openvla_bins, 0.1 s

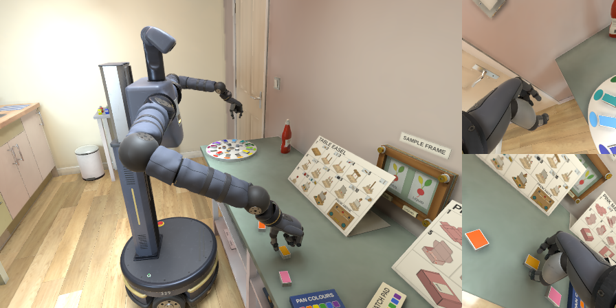R 163 276 769, 2 91 41, 96 -14 25, 24, tips 15 20 124, 15 74 126, 7 44 74, -10 40 66, -22 39 59. L 37 -247 1678, 2 91 41, -90 19 -38, 19, tips 16 -23 125, 15 -70 126, 7 -43 74, -10 -40 66, -21 -39 60. Base. Camera 604, -2 -91 -41

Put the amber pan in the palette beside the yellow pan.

128 128 128 128 128 128 63 128 128 128 128 128 128 128 128 128 128 128 128 128 128 128 128 128 128 128 128 128 51 128 128 128 128 128 128 128 128 128 128 128 128 128 128 128 128 128 128
